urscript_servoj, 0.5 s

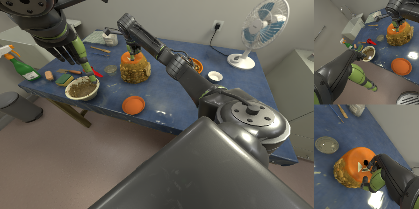R joints 71 25 -43 57 30 -91 49, 667 -303 955, -11 8 -99, 81 -57 -14, 16, tips 17 25 106, 17 69 108, 6 43 74, -10 40 66, -21 39 60. L joints 119 12 -84 102 83 -96 89, 424 -42 1147, 0 0 -100, -100 0 0, 96, tips 15 12 123, 21 -106 124, 4 -106 125, -13 -107 122, -28 -104 102. Torso joints 396. Camera 81 -45 1354, 45 -34 -82, -60 -80 0
servoj([1.2448, 0.4425, -0.7558, 1.0016, 0.5278, -1.5960, 0.8515]) # right
rq_move(212) # right
set_thumb([0.017, 0.025, 0.106]) # right
set_index([0.017, 0.069, 0.108]) # right
set_middle([0.006, 0.043, 0.074]) # right
set_ring([-0.010, 0.040, 0.066]) # right
set_little([-0.021, 0.039, 0.060]) # right
servoj([2.0785, 0.2104, -1.4705, 1.7831, 1.4519, -1.6693, 1.5601]) # left
rq_move(0) # left
set_thumb([0.015, 0.012, 0.123]) # left
set_index([0.021, -0.106, 0.124]) # left
set_middle([0.004, -0.106, 0.125]) # left
set_ring([-0.013, -0.107, 0.122]) # left
set_little([-0.028, -0.104, 0.102]) # left
set_torso([0.396])

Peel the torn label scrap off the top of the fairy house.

servoj([1.2075, 0.5066, -0.7276, 1.0350, 0.6499, -1.4009, 0.4838]) # right
rq_move(211) # right
set_index([0.016, 0.070, 0.109]) # right
